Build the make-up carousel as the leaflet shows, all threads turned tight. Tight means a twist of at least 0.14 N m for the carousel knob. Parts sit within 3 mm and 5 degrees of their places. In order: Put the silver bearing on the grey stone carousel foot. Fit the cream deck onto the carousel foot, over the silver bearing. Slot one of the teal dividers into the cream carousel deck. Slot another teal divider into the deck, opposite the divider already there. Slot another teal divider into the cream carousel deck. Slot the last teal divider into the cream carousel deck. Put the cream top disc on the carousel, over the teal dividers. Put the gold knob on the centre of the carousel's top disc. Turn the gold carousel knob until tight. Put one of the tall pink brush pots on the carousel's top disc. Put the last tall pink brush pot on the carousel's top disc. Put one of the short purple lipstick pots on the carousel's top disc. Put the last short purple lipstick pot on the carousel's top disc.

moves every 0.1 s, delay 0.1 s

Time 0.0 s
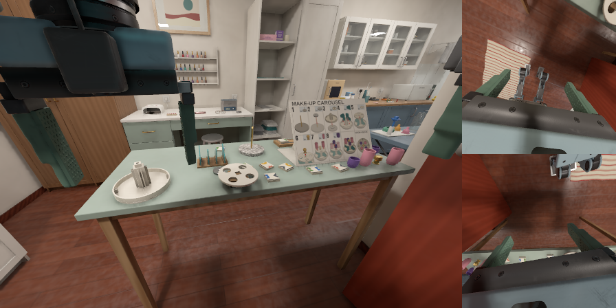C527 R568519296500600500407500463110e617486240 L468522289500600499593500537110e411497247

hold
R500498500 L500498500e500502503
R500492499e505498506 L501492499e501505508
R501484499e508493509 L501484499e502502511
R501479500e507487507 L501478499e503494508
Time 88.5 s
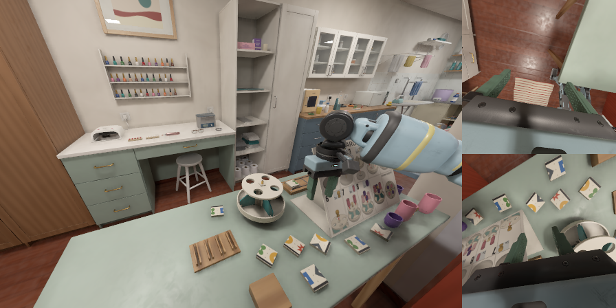C527 R566580341502600492403500477052e621539293 L377577237500600501593499536110e363546166

R563505497498480499500
R563505499498480498500
R563505502498480498500
R564505504498479498500
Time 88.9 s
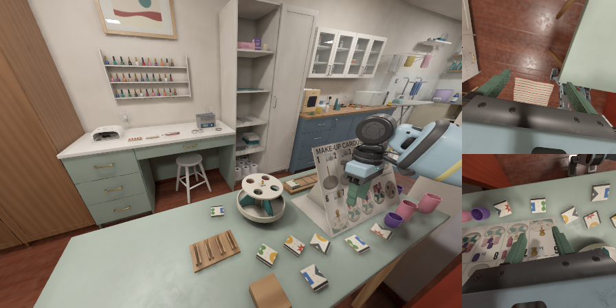C527 R593582339506599490414500449052e630545281 L377577237500600501593500536110e363546166

R563505506498479498500
R563505508498479497500
R563505511498478497500
R562506514499478497500
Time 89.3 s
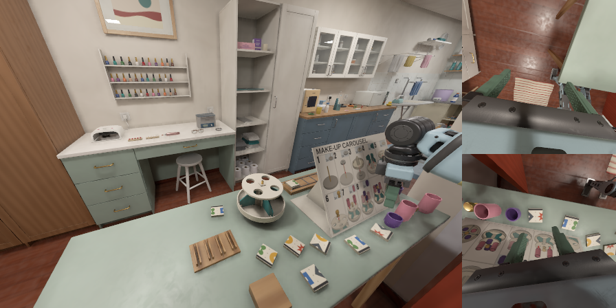C527 R621584341512599489434500425052e634547275 L377577237500600501593500536110e363546166

R562506518499477497500
R560508521499476496500
R557511526500474496500
R554515528500473496500e487493521 Le499500500
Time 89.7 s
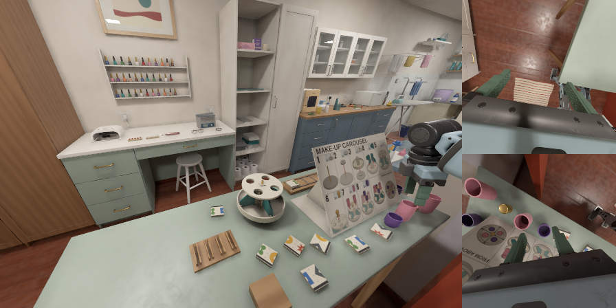C527 R647587348518598491462499407052e633547277 L377577237500600501593500536110e363546166

R545520525500475496500
R538522521501478496500
R524519514501485497500
R512512508501491498500
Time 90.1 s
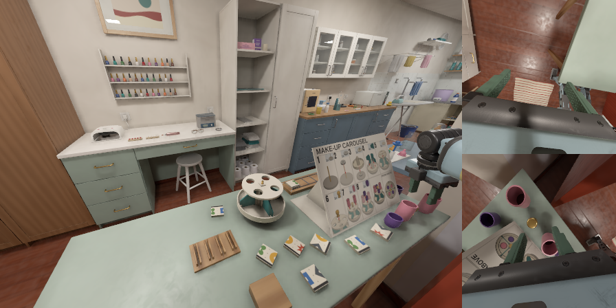C527 R667595357524597498497499400052e628545285 L377577238500600501593500536110e363546166

R505507505
R502504503501498499500
hold
hold
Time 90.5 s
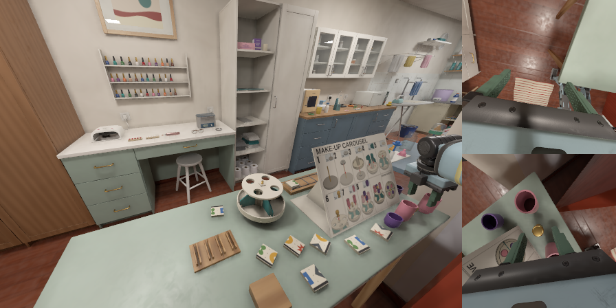C527 R670599359526597501505500400052e626546287 L377577238500600501593500536110e363546166

R500500500
hold
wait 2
R500506501
R501514503
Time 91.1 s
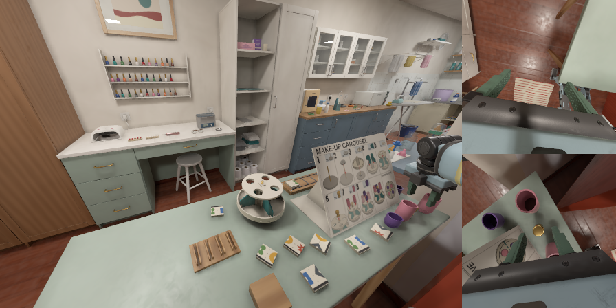C527 R670599359526597501505500400052e626546287 L377577238500600501593500536110e363546166

R501521503
R500524502
R500520500
R500513500
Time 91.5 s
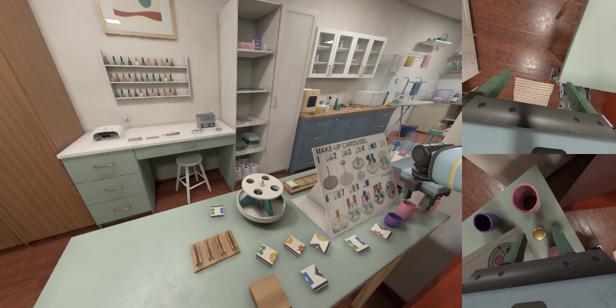C527 R670607360526597501506500400052e625548289 L377577238500600501593500536110e363546166

R500507500
R500504500
hold
R500500500
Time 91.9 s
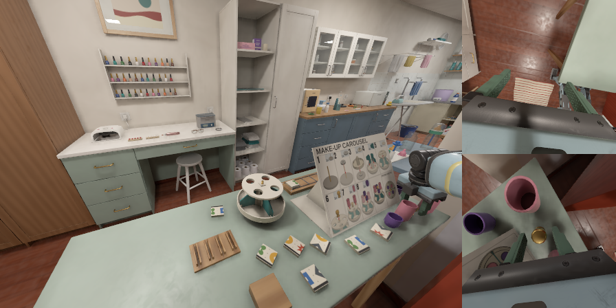C527 R670611360526597501505500400052e625550289 L377577238500600501593500536110e363546166

R500500500500500500460
R500500500500500500460
R500500500500500500460
R500500500500500500464
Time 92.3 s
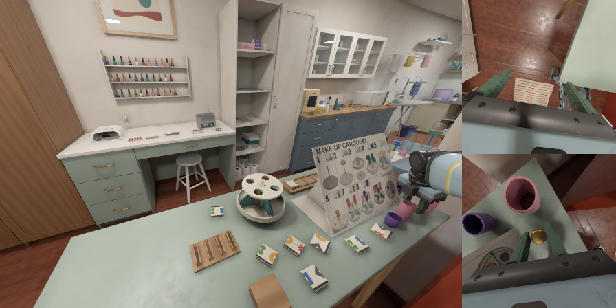C527 R670611360526597501505500400030e625550289 L377577238500600501593500536110e363546166

hold
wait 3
R499493501
R498486502500498500500
R493475506500496500500
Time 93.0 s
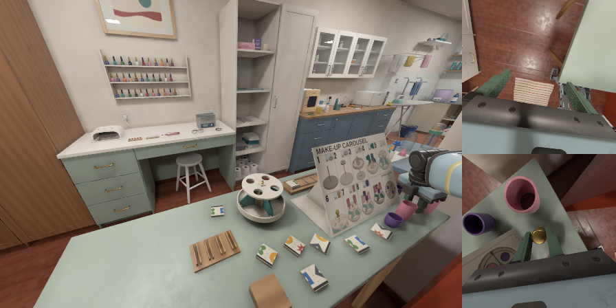C527 R670610360526597501505500400028e625549289 L377577238500600501593500536110e363546166

R487465510500494500500
R476456513500492500500
R467454512500491500500
R458457508500490500500e503487494
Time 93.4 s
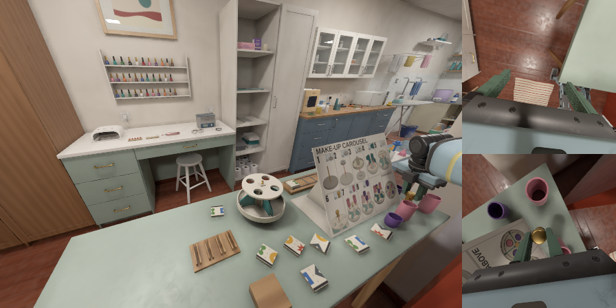C527 R664596364526597504514500401028e625545289 L377577238500600501593500536110e363546166

R453463503500488500500
R448471496500487500500
R445477491499486500500
R443482487499485501500
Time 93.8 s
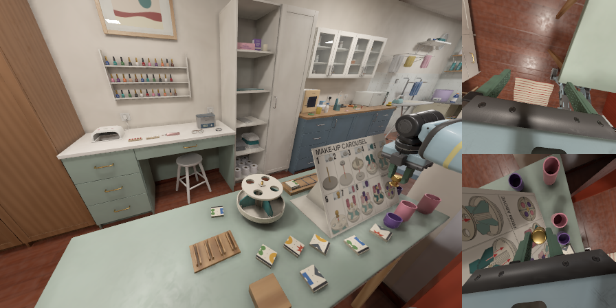C527 R644580366525596509531500405028e628543285 L377578238500600501593500536110e363546166

R441486484499484501500
R441489481499484501500
R441492480499483501500
R441494480499482501500
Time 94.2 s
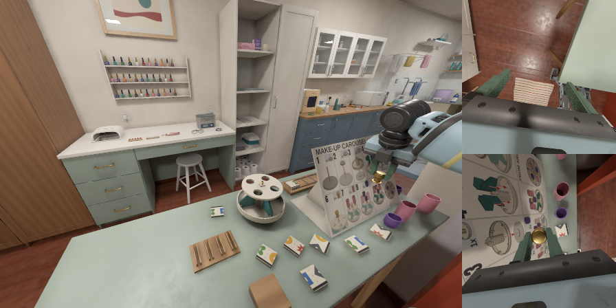C527 R620573359523596514552500414028e630543282 L377578238500600501593500536110e363546166

R440496480499482501500
R438497480499482501500
R439498480499481501500e493491509 Le500501500
R438500481499480501500
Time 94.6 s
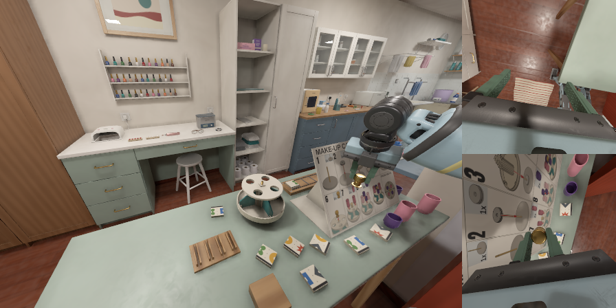C527 R595571351519596519572500431028e629543283 L377578238500600501593500536110e363546166

R439499483499480501500
R438502487499478500500
R437502493499476500500e478487524
R437503503499473501500e473484526
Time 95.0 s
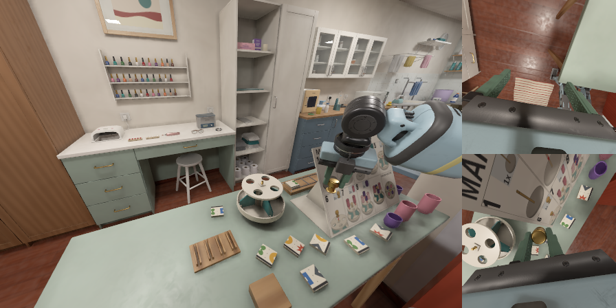C527 R569570344512596523590499456028e624538290 L377578238500600501593500536110e363546166

R439502514500470501500
R445503527500470501500
R451504536500471501500
R456503536500474501500
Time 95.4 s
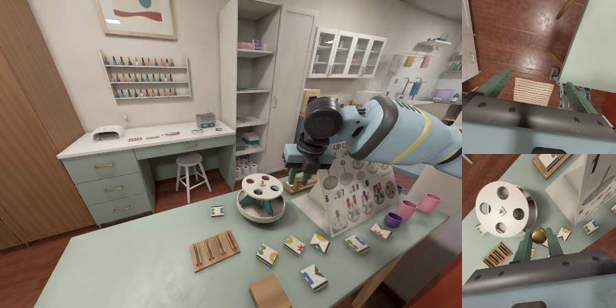C527 R543571349502597525600499497028e611532301 L377577238500600501593500536110e363546166

R463502529500479500500e467495519
R474501520501486500500e477496512
R485500511501493501500e488498506
R493500505500497501500
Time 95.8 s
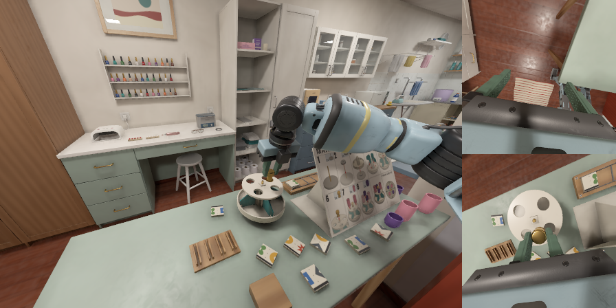C527 R528571361494597524596499528028e597530310 L377577237500600501593500536110e363546166

R496500503500498500500
hold
hold
hold
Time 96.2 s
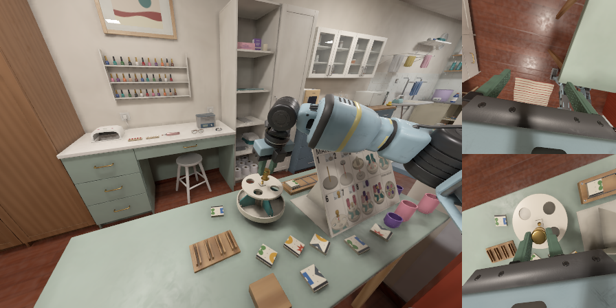C527 R525572362493597524595499531028e595531311 L377577238500600501593500536110e363546166

hold
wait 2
R500503503
R499507506
R498509508
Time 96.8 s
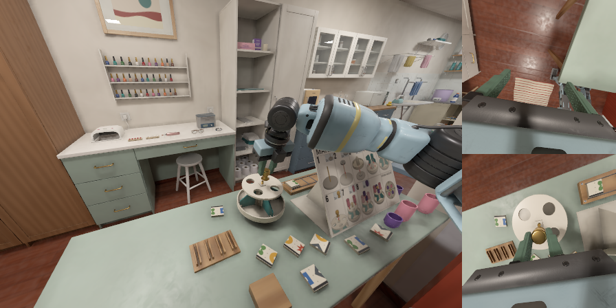C527 R525573363493597524595499531028e595531311 L377577238500600501593500536110e363546166

R498510508501500501500
R498509506
R499507503
R500505501
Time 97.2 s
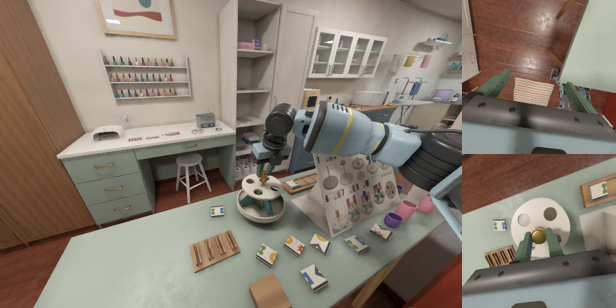C527 R524577366492596525595500531028e594533312 L377577238500600501593500536110e363546166

R500504500
R500505500
hold
R500501500
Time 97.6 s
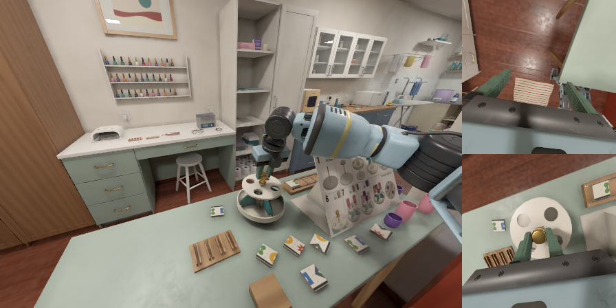C527 R524579366492597525595500531028e594534312 L377577238500600501593500536110e363546166

hold
hold
R501501500500500500516
hold
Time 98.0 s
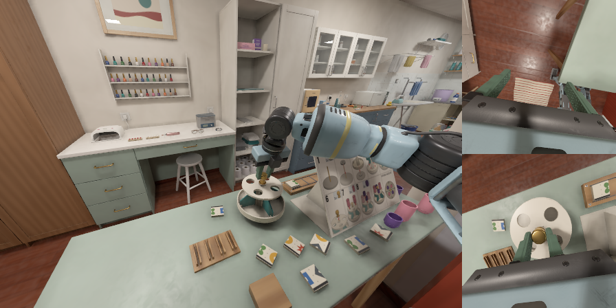C527 R524579366492596525595500531029e594534312 L377577238500600501593500536110e363546166

R500500501
hold
hold
R500500499495496498500
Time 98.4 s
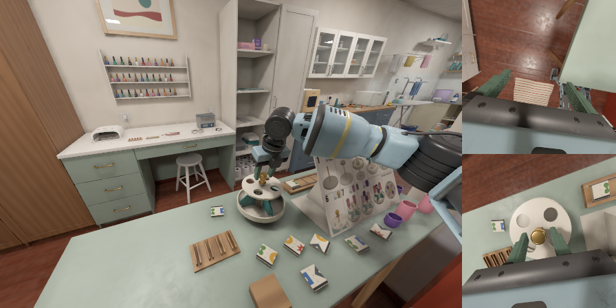C527 R524579366492597525595500531044e594534312 L377577238500600501593500536110e363546166

R500501498488490495500
R500502498484487494500
R500502499484487493500
R500501499489491494500
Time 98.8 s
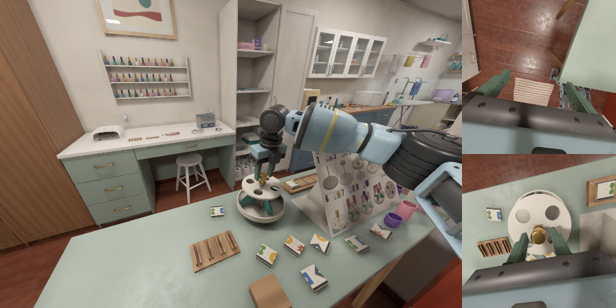C527 R525579366496600507590500544044e589533314 L377577238500600501593500536110e363546166

R500500499496496497460
R501500499499499500460
R501500500500500500461
hold
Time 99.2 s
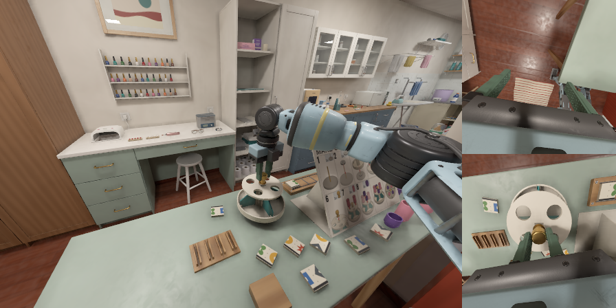C527 R524579366500600500587500550029e583533316 L377577238500600501593500536110e363546166

hold
hold
R501501500500514500500e502496498
R501501500500528500500
R501502500500540500500
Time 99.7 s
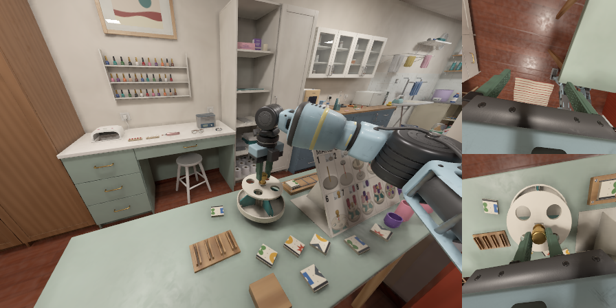C527 R525579365500600500590500543028e584533316 L377577238500600501593500536110e363546166

R501503500500549500500
R501503500500553500500e501497499
R501503500500554500500
R501503500500554500500
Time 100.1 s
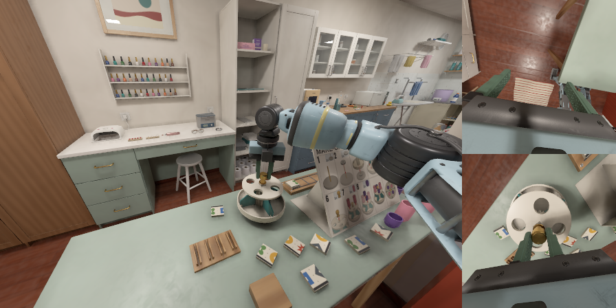C527 R525579365500600500597500478028e584532316 L377577238500600501593499536110e363546166

R501503500500553500500e501498499
R501503500500554500500
R501503500500554500500e500495499
R501503500500553500500
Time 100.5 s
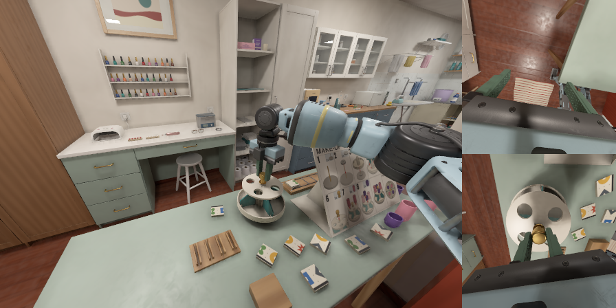C527 R524579365500600500552500415028e583530316 L377577237500600501593500536110e363546166

R501503500500553500500
R501503500500554500500
R501503500500554500500e501495498
R501503500500554500500
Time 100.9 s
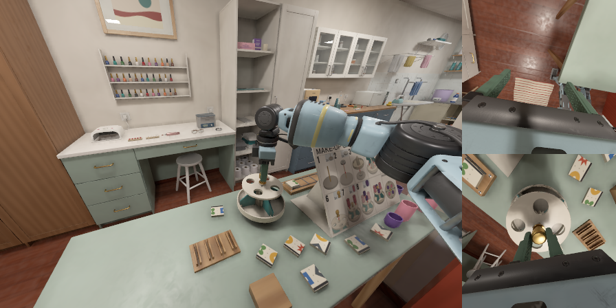C527 R524579366500600500477500403028e583529315 L377577238500600501593500536110e363546166

R501503500500554500500
R501503500500554500500
R501503500500554500500e501495498
R501503500500554500500
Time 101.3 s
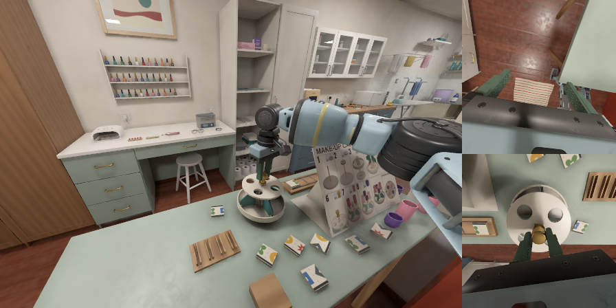C527 R524579366500600500414500448028e583528315 L377577237500600501593500536110e363546166

R501503500500553500500
R501503500500553500500e499495499
R501503500500554500500
R501503500500554500500
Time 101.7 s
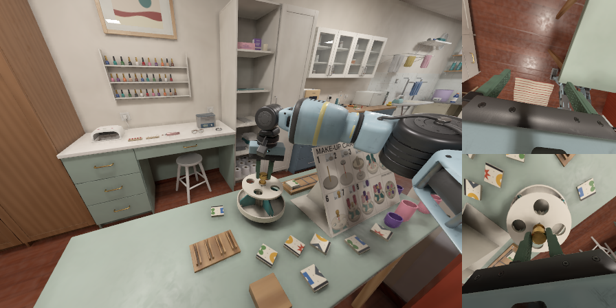C527 R525579366500600500403500524028e583525314 L377577238500600501593500536110e363546166

R501503500500553500500e500497499
R500503500500553500500
R500503500500553500500e499494498
R500503500500554500500
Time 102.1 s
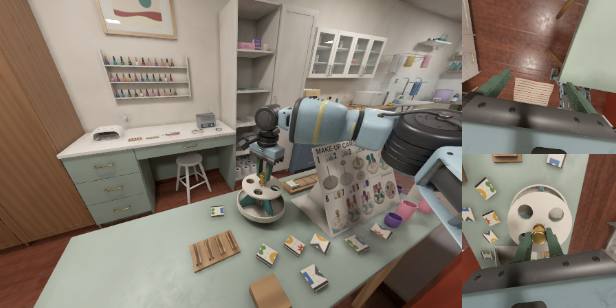C527 R525579366500600500449500586028e582524314 L377577238500600501593500536110e363546166

R500503500500553500500
R500503500500543500500
R500503500500531500500e500496498
R500503500500517500500
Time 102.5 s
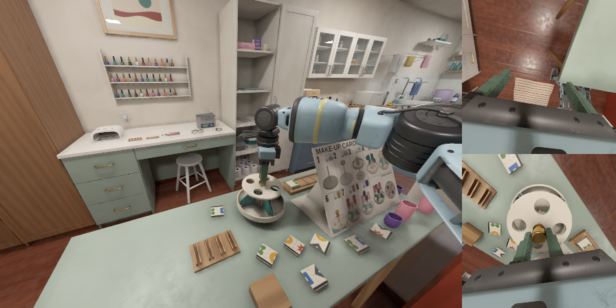C527 R525580366500600500520500598028e582522314 L377577238500600501593500536110e363546166

hold
hold
R500503500500499500511
hold
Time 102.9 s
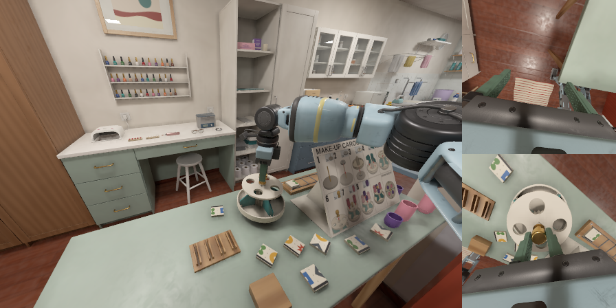C527 R525580366500600500534500594028e581521313 L377577238500600501593500536110e363546166

hold
hold
R500499500501498500500
R500499500500487500500
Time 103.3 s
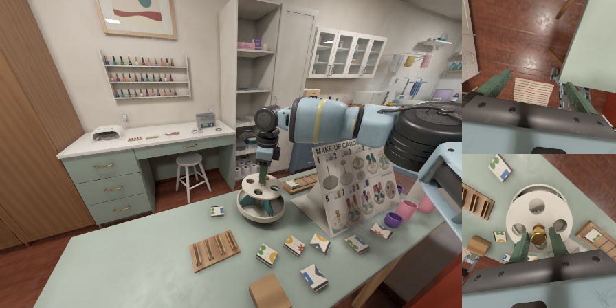C527 R525580365500600500534500594039e581521313 L377577237500600501593500536110e363546166

R500499500500473500500
R500500500500459500500
R500500500500450500500e500504502
R500501500500446500500
